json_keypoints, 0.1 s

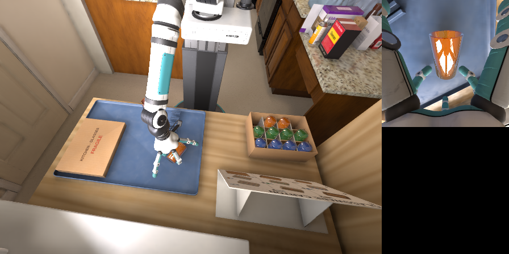R 669 -67 836, 9 21 -97, 98 17 13, 158, tips 0 -118 127, 111 -36 129, 24 33 147, -69 95 129, -39 -13 147. Base. Camera 986 47 1552, -56 -6 -83, -14 99 2
{"arm": {"points": [657.4, -91.4, 952.9, 581.4, -81.5, 824.6, 755.6, -52.0, 847.4], "thumb": [0.0, -118.4, 126.9], "index": [111.5, -36.0, 129.5], "middle": [24.0, 33.3, 147.3], "ring": [-69.0, 94.7, 129.3], "little": [-38.7, -13.0, 147.3]}, "base": [0.0, 0.0, 0.000]}

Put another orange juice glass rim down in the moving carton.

{"arm": {"points": [659.9, -92.5, 952.5, 584.4, -83.0, 823.9, 758.3, -52.9, 847.3], "thumb": [0.0, -118.5, 126.8], "index": [111.4, -36.0, 129.5], "middle": [23.6, 33.0, 146.9], "ring": [-69.4, 95.1, 128.8], "little": [-38.5, -13.1, 147.2]}}
